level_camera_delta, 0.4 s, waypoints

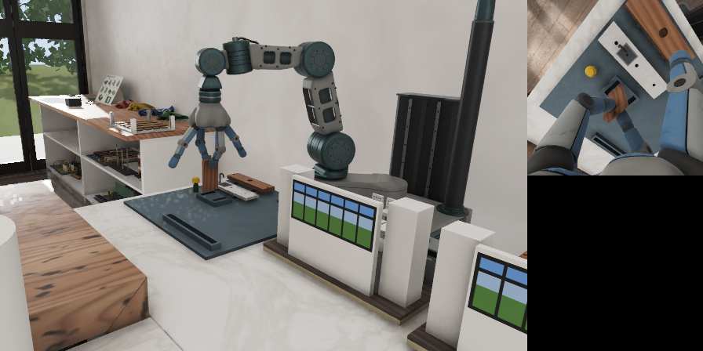R -138 287 1121, 0 100 0, 64 0 -76, 7, tips 0 -12 157, 112 0 148, 0 13 157, -112 0 147. Base. Camera 404, 1 28 96, 100 -3 0

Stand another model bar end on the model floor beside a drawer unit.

R570462454501500499493t500510495i489500506m500486492r512500507 B500500500
